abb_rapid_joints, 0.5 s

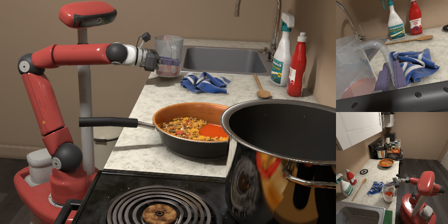R joints -18 -33 23 115 71 29 123, 247 376 997, 44 88 -17, 89 -46 -4, 9. Torso joints 190. Camera 1326 -572 1360, -71 60 -37, 64 77 3
MoveAbsJ [-17.6,-33.4,22.8,115.2,70.7,29.3,123.3], vmax, fine, tool0;
g_MoveTo 9.3;
Set_torso [189.7];

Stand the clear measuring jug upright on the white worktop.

MoveAbsJ [-19.4,-33.3,22.5,117.4,73.2,27.6,120.7], vmax, fine, tool0;
g_MoveTo 0.1;
